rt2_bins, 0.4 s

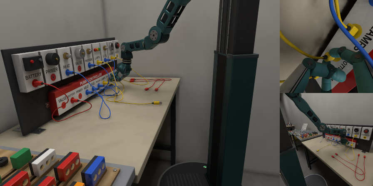R 522 -335 62, 68 -20 -71, 68 -20 71, 23, tips 0 27 114, 14 8 151, -13 8 150. Base. Camera 312 963 372, 3 -95 -30, -100 -1 -5

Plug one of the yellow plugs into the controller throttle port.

0 146 122 127 128 128 128 243 128 128 128 128 128 128 128 128 128 128 128 128
